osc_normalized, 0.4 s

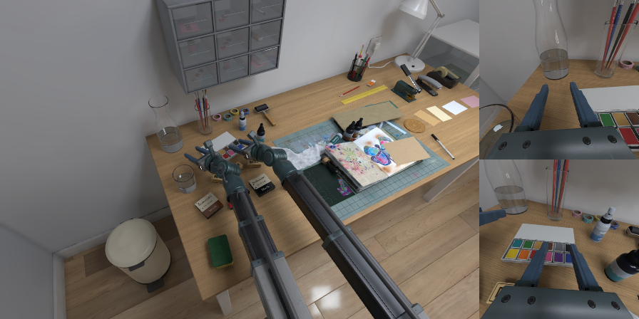R 712 583 52, 44 78 -45, 87 -49 1, 44. L 600 731 70, 42 83 -37, 89 -46 -1, 44. Camera 38 325 845, 59 21 -78, 33 -94 -1

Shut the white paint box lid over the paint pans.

[0.000, 0.000, 0.000, 0.000, 0.000, 0.000, -0.10, 0.024, -0.036, -0.037, -0.040, 0.008, -0.034, -0.10]
